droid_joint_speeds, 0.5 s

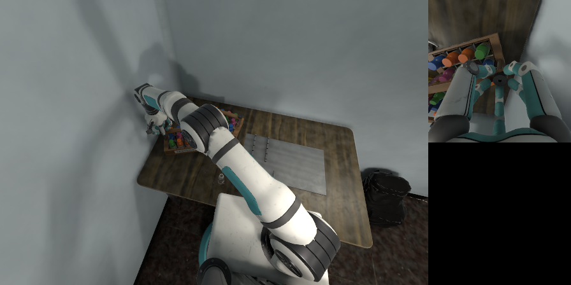R joints -54 67 49 0 64 12, 482 587 163, 0 0 -100, 74 67 0, 35, tips 0 -26 146, 24 -8 147, 15 21 147, -15 20 146, -25 -8 146. Torso joints 742. Base. Camera 9 205 923, 51 10 -86, 20 -98 0

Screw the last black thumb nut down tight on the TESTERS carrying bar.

[0.00, 0.00, 0.00, 0.00, 0.00, -1.98, 0.78, 0.000, 0.000, 0.000, 0.000, 0.000, 0.000, 0.000, 0.000, 0.000, 0.000, 0.000, 0.000, 0.000, 0.000, 0.000, 0.000, 0.000, 0.000, 0.000]
